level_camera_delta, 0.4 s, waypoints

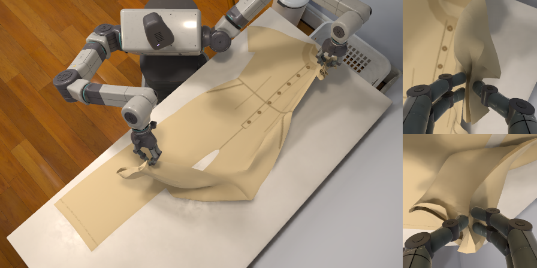R -197 1096 254, 4 88 -47, 94 -20 -28, 3, tips 0 -10 143, 12 9 144, -12 10 145. L 525 1114 677, 10 99 -1, 83 -9 -55, 6, tips 0 12 145, 12 -12 146, -12 -10 145. Camera 1351, 0 95 31, 100 0 0

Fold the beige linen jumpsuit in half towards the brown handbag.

R450500430480483517498t500516492i500490496m500489495 L483492517501508503494t500492496i500506497m500505498
